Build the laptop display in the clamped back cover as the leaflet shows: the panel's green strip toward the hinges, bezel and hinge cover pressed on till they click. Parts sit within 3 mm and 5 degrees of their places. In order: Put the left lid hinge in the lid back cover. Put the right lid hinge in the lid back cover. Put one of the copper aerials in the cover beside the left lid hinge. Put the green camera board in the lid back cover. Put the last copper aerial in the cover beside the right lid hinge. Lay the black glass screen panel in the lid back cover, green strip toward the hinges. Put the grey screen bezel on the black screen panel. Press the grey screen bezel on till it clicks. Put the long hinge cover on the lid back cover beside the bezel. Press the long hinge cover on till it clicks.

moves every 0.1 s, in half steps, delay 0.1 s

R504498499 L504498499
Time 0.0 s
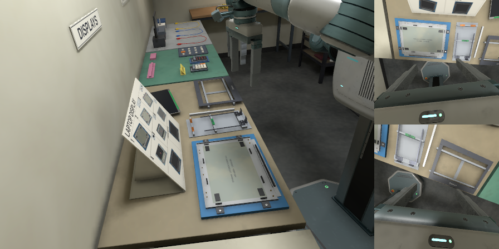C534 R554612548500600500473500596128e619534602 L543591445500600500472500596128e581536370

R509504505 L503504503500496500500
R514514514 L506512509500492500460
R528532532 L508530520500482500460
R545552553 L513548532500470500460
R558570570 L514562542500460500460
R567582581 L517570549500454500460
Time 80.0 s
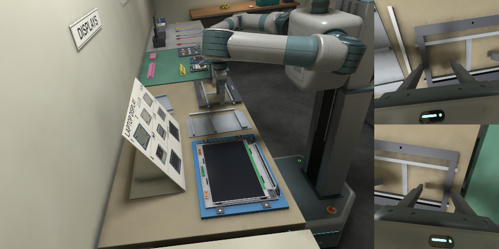C534 R528662606501600492494508599091e582596677 L532663546500600508493492599090e525565461

R502464490 L502464500e505476497
R503450486 L501450494
R502446468 L500446478
R501450445e455492481 L501450453
R500464410e426502465 L502464421
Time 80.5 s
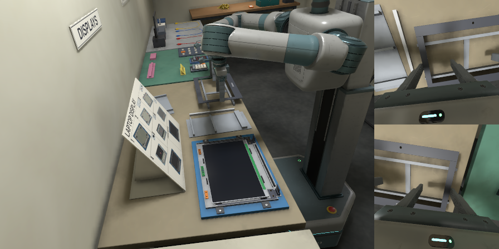C534 R528657605500600492494508600091e580595676 L532657545500600508493492599090e526561460

R499478382e399508445 L499478392
R500488359 L500488369
R502492347 L500492357e525494356
R503496342 L501494351e534496352
R504496340 L502496349e543498349
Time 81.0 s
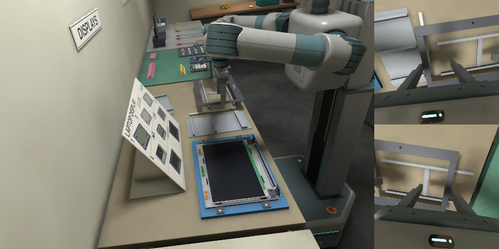C534 R528652585501600493494507600091e563596666 L532653526499600508493492599090e529558440

R504498340 L502498349e551504347
R502496339 L502496349e561504349
R502496339 L502496349
R502496339 L502496349
R502498339 L502498349
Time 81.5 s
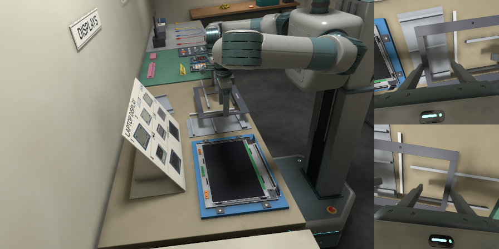C534 R528652557501600493494507600091e539599644 L531653497500600508493492599090e538557412

R502498339 L502498349e596518360
R504498340 L502498347e605520366
R504496340 L500496349e611520373
R502496339 L502498349e616526381
R502496339 L502498349e620528390
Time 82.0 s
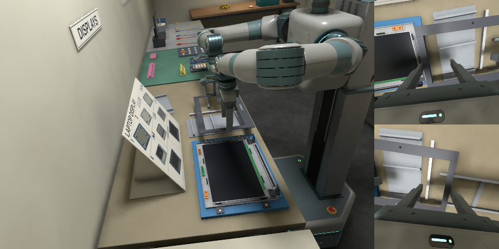C534 R527653529501600493494507600091e524601616 L531653469500600508493492599090e556560386

R502498339 L502498349e623534398
R503498342 L501496351e622534410
R503498342 L501496351e620536420
R501498341 L501498351e618536430
R501496341 L501496351e612536441
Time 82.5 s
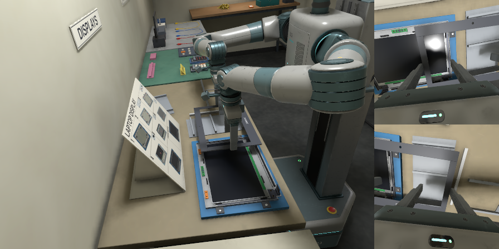C534 R527653500501600493494507600091e517600587 L531653440500600509493491599090e579566367

R501496341 L501498351e606538450
R503496342 L501498351e600538457
R503496344 L501498353e591538465
R502498347 L501498355e583532472
R503500354 L501498364500502502500e569528479
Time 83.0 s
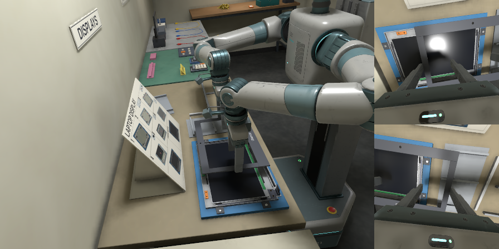C534 R527653471501600494494506600091e518598559 L531653411500600508493492599091e599573357

R503506374 L501504382
R503512396 L502512407
R502520431 L502520439
R502526458 L502526468
R502528478 L500528488
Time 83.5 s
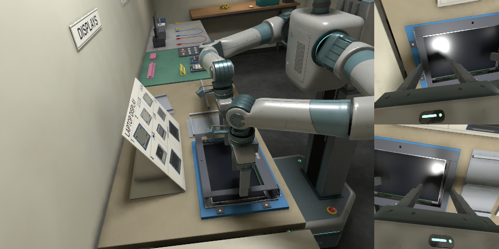C534 R527654449501600494494507600091e524598538 L531655389500600508494492599091e610578354

R502524488 L500524498
L502514502502500500500
hold
hold
hold
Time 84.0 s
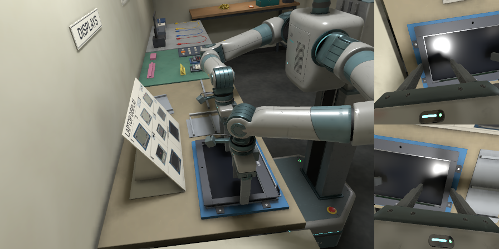C534 R527659447501600493494507600091e525600536 L530659387500600508494492599090e610579353

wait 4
R504498499 L502498509
R504500501 L502500509
R504502501 L504502511
R504506503 L504504511
R504508501 L504508511
R504510501 L502510509
